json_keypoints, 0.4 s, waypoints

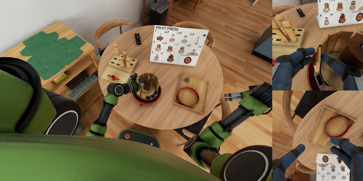R 491 -440 1000, 30 12 -95, -38 93 0, 55, tips 0 -36 145, 12 36 147, -12 35 147. L 495 127 915, 81 -2 -59, -8 -99 -8, 14, tips 0 16 144, 12 -14 145, -12 -18 146. Base. Camera 91 17 1619, 41 12 -90, 29 -96 0
{"right": {"points": [455.5, -454.4, 1113.4, 505.5, -474.2, 999.8, 477.4, -405.0, 1000.0], "thumb": [0.0, -36.2, 145.1], "index": [11.5, 35.8, 146.9], "middle": [-11.5, 35.4, 146.8]}, "left": {"points": [398.1, 128.5, 985.4, 493.6, 109.4, 913.3, 496.3, 143.7, 916.0], "thumb": [0.0, 15.5, 144.1], "index": [11.5, -14.1, 145.3], "middle": [-11.5, -18.0, 146.2]}, "base": [0.0, 0.0, 0.000]}

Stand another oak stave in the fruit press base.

{"right": {"points": [455.5, -454.5, 1113.3, 505.6, -474.3, 999.7, 477.3, -405.0, 999.8], "thumb": [0.0, -36.9, 145.1], "index": [11.5, 35.7, 147.0], "middle": [-11.5, 35.3, 146.9]}, "left": {"points": [428.5, 140.8, 1039.4, 524.7, 133.2, 965.3, 521.8, 173.1, 968.3], "thumb": [0.0, 19.6, 145.3], "index": [11.5, -18.5, 146.4], "middle": [-11.5, -18.4, 146.2]}, "base": [-0.2, -0.1, 0.000]}
